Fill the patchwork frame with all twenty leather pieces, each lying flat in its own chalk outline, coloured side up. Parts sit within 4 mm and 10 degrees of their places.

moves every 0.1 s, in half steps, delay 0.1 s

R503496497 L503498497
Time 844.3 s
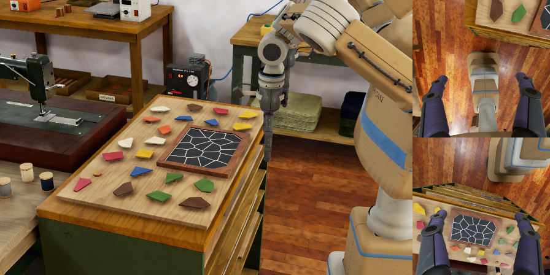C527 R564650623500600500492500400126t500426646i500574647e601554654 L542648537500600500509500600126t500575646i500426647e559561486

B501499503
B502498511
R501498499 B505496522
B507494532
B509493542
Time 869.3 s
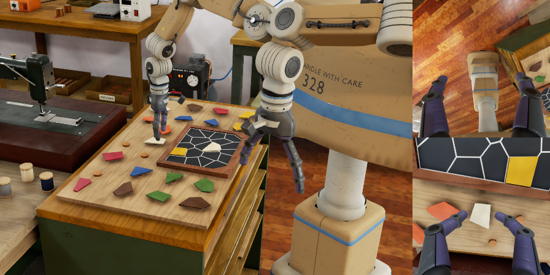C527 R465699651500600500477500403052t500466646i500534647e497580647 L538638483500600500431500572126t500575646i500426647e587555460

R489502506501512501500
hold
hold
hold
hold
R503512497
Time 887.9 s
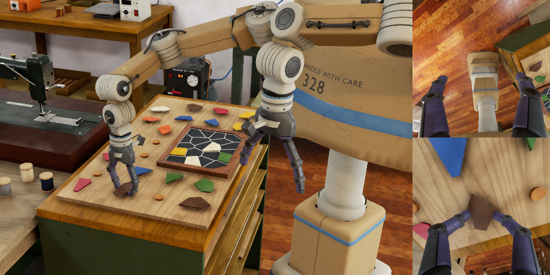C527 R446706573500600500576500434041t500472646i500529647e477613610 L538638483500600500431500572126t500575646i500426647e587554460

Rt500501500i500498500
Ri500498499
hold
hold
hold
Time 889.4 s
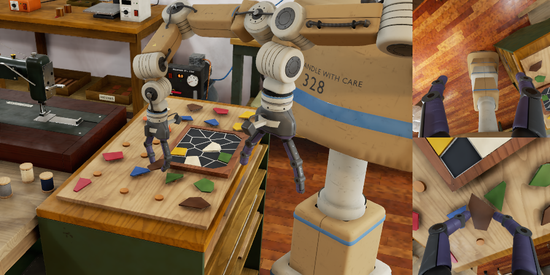C527 R472696596499600500562501422040t500473646i500529646e487599636 L538637483500600500431500572126t500575646i500426647e587554460

R606498589499522499500
R606498589499520499500e547430541
R608498590499522499500
R608498587499522499500
R608498587500522500500
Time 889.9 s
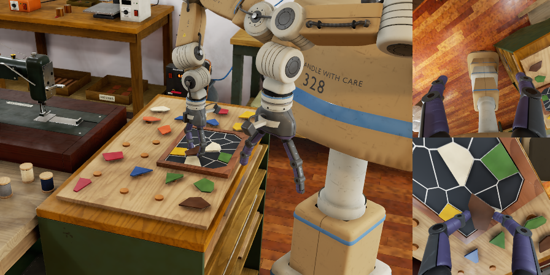C527 R500697619499600500545500411040t500473646i500529646e498580649 L538637483500600500431500572126t500575646i500426647e586554460

R602498584500520500500
R593502579500518500500
R579504568500516500500
R557506548500512500500
R533508526499508501500e486528495
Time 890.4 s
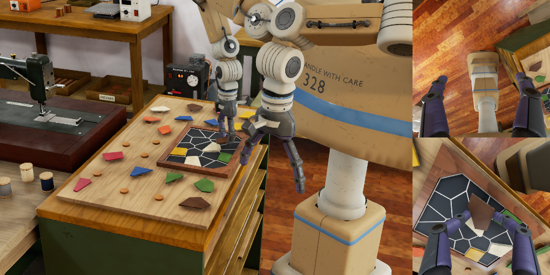C527 R524698640500600500529500404040t500473646i500529646e502577651 L538637483500600500431500572126t500575646i500426647e586554460

R517506511e483520492
R509500503
hold
hold
hold
R500506500
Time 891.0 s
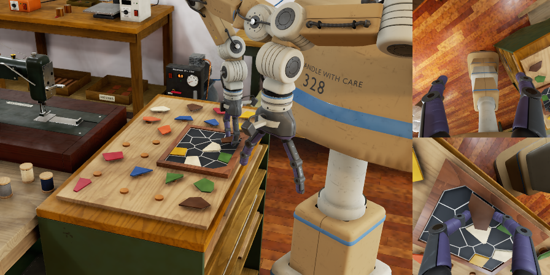C527 R526699642499600500528500404040t500473646i500529646e500580650 L538638483500600500431500572126t500575646i500426647e587555460

R500512500
R500514500
R503512500e491520495
Re491512495
hold
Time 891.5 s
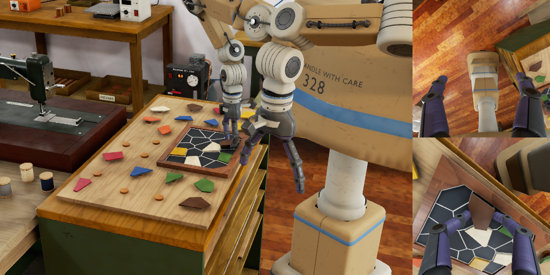C527 R525702642499600500528500404040t500473646i500529646e499584650 L538638483500600500431500572126t500575646i500426647e587555460

hold
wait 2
Ri500499500
Rt500499500i500501500
Rt500496500i500504500
Rt500494500i500506500
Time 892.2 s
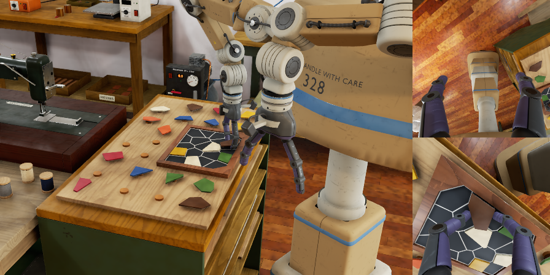C527 R526703642499600500528500404040t500472646i500529646e499584649 L538638483500600500431500572126t500575646i500426647e587555460

Rt500488500i500510500
Ri500508500
Ri500505500
hold
hold
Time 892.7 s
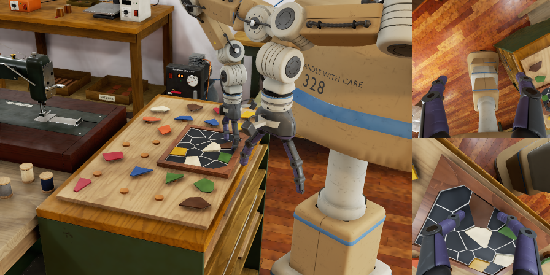C527 R526702642499600500528500404062t500460646i500538646e499584649 L538638483500600500431500572126t500575646i500426647e587555460

Ri500502500
R503492500
R503486497e496488496
R495478482500496500500
R486472462500492500500
R472476436500488500500
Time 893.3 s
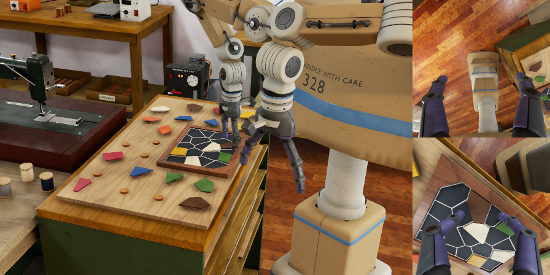C527 R524699638499600500530500405064t500460646i500540646e499579649 L538638483500600500431500572126t500575646i500426647e586554460

R465482415501484499500
R463490402501480499500
R461496395500480500500i500499500
R460498394499480499500
R457498394500478500500
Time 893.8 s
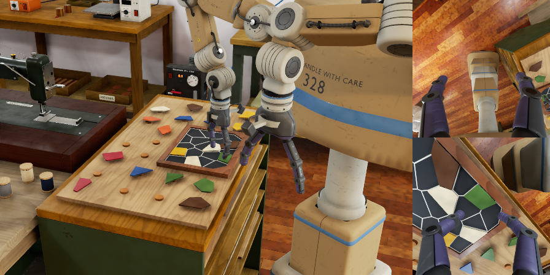C527 R513697612500600499546499411064t500460646i500540646e495584646 L538638483500600500431500572126t500575646i500426647e586554460

R467498392501478499500
R480498393503480500500
R487500403501482501500
R489502418501484501500e465578415
R495506444503488500500e471546432
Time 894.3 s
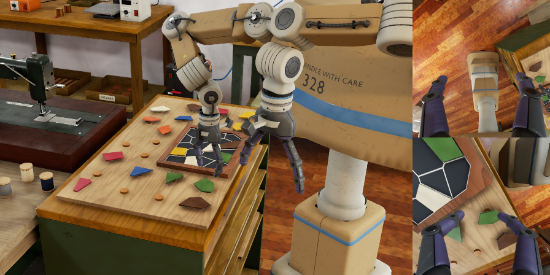C527 R507697587500600499560499420063t500460646i500539646e487607634 L538638483500600500431500572126t500575646i500426647e586554460

R499506469501492501500e484520455
R504504487
hold
hold
hold
